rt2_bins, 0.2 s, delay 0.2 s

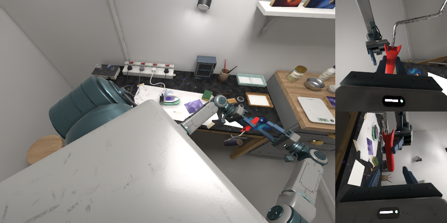R 692 -18 239, 0 100 -9, 0 9 100, 65. L 638 41 234, 32 -89 -33, -1 35 -94, 24. Camera 99 56 849, 34 44 -83, 79 -61 0

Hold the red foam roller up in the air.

0 129 151 126 128 128 128 104 128 128 128 128 128 128 255
